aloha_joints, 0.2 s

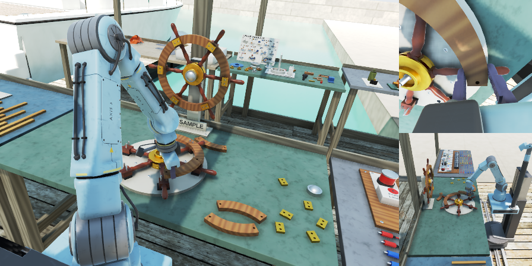R joints -39 29 -38 129 19 29 24, 456 33 79, 9 -11 -99, -76 -65 0, 35. Torso joints 526. Base. Camera -251 -288 651, 84 26 -48, 34 -94 8
[-0.674, 0.509, -0.664, 2.250, 0.327, 0.504, 0.416, 0.49, 0.526, 0.000, 0.000, 0.000]

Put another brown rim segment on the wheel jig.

[-0.664, 0.514, -0.651, 2.256, 0.341, 0.487, 0.411, 0.02, 0.526, 0.000, 0.000, 0.000]
